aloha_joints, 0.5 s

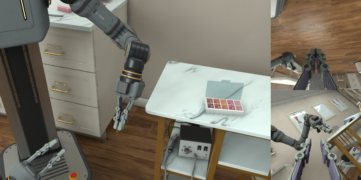R joints 26 -6 21 109 -108 97, 432 41 281, -5 86 51, 67 41 -62, 24. L joints -3 44 119 63 -82 -33, 456 239 321, 29 -41 -86, 82 58 0, 2. Torso joints 601. Camera 1045 -8 881, -74 38 -56, 45 89 1
[-0.060, 0.767, 2.082, 1.099, -1.428, -0.570, 0.01, 0.456, -0.101, 0.366, 1.897, -1.878, 1.686, 0.23, 0.601]

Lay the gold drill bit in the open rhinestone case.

[-0.011, 0.937, 2.085, 0.649, -1.578, -1.113, 0.00, 0.458, -0.101, 0.363, 1.897, -1.878, 1.685, 0.23, 0.601]
